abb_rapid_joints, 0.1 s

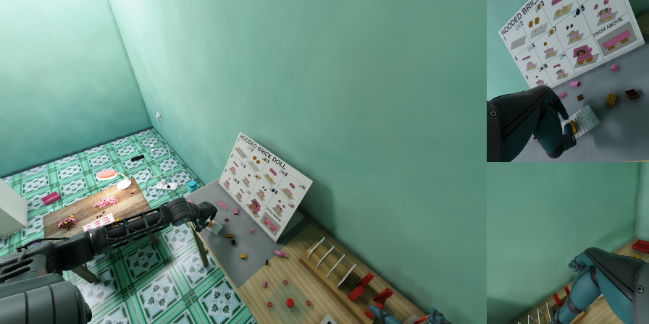R joints 29 27 -42 131 1 -91 112, 521 -67 1057, 50 57 -65, 72 -69 -5, 96, tips 15 -12 123, 21 106 124, 4 106 125, -13 107 122. L joints -35 51 16 109 33 -47 32, 396 518 784, -1 0 -100, -95 -31 0, 3, tips 18 -34 106, 18 -60 108, 7 -44 70, -10 -42 63. Torso joints 368. Base. Head 51 41. Camera 213 65 1540, 48 58 -66, 77 -64 0
T_ROB_R: MoveAbsJ [28.7,27.3,-42.2,131.2,0.9,-91.0,112.4], vmax, fine, tool0;
T_ROB_R: g_MoveTo 96.0;
T_ROB_R: Set_thumb [14.9,-12.0,123.1];
T_ROB_R: Set_index [21.1,105.6,124.2];
T_ROB_R: Set_middle [3.9,106.3,125.3];
T_ROB_R: Set_ring [-12.6,106.7,121.6];
T_ROB_L: MoveAbsJ [-35.2,51.0,16.5,109.2,32.8,-46.6,31.8], vmax, fine, tool0;
T_ROB_L: g_MoveTo 2.8;
T_ROB_L: Set_thumb [17.9,-34.3,106.2];
T_ROB_L: Set_index [18.1,-60.0,107.9];
T_ROB_L: Set_middle [6.7,-44.3,69.6];
T_ROB_L: Set_ring [-9.9,-41.9,62.8];
Set_torso [368.1];
Set_base [0.0,0.0,0.0];
Set_head [50.5,41.3];

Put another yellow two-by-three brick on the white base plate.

T_ROB_R: MoveAbsJ [28.9,27.2,-42.2,131.2,1.0,-91.1,112.3], vmax, fine, tool0;
T_ROB_L: MoveAbsJ [-36.0,58.4,13.8,108.8,41.6,-44.5,25.0], vmax, fine, tool0;
T_ROB_L: g_MoveTo 8.5;
T_ROB_L: Set_thumb [16.9,-28.3,106.2];
T_ROB_L: Set_index [17.1,-65.0,107.9];
T_ROB_L: Set_middle [6.7,-44.3,71.6];
T_ROB_L: Set_ring [-9.9,-40.8,65.7];
Set_torso [366.9];
Set_base [-0.1,0.0,0.0];
